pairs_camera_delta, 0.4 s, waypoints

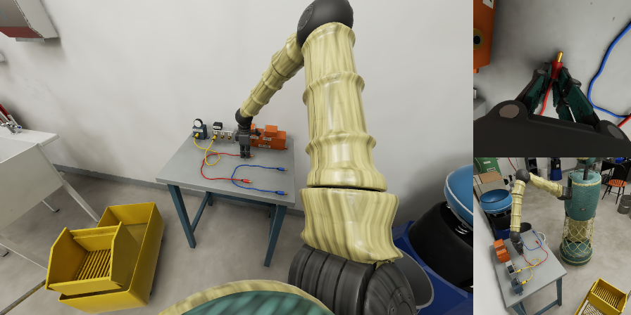R 49 -19 992, 5 78 62, -13 63 -77, 15. Base. Head -40 39. Camera 628, 0 -78 -63

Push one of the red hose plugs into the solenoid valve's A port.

position x=-20 y=-67 z=-50 rotation rx=+13.1 ry=-18.9 rz=-13.0 grip=-15
